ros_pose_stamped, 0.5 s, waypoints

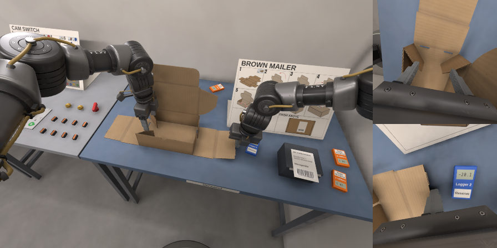R 547 -202 842, 15 6 -99, -18 -98 -8, 0. L 614 169 908, 1 0 -100, 98 -17 1, 77. Base. Head 2 50. Camera 124 2 1466, 65 2 -76, 3 -100 0
right_pose: {position: {x: 0.5468, y: -0.2018, z: 0.8420}, orientation: {x: -0.993, y: 0.093, z: -0.071, w: 0.036}}
right_gripper: {position: 0.0000}
left_pose: {position: {x: 0.6140, y: 0.1694, z: 0.9085}, orientation: {x: 0.766, y: 0.643, z: 0.005, w: 0.004}}
left_gripper: {position: 0.0768}
base: {forward: 0.0000, left: 0.0000, turn_left: 0.000}
head: {pan: 0.028, tilt: 0.869}

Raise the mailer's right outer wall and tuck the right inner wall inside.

right_pose: {position: {x: 0.5558, y: -0.1785, z: 0.8892}, orientation: {x: -0.979, y: 0.100, z: -0.083, w: 0.155}}
right_gripper: {position: 0.0220}
left_pose: {position: {x: 0.6157, y: 0.1704, z: 0.8964}, orientation: {x: 0.765, y: 0.644, z: 0.002, w: 0.000}}
left_gripper: {position: 0.0776}
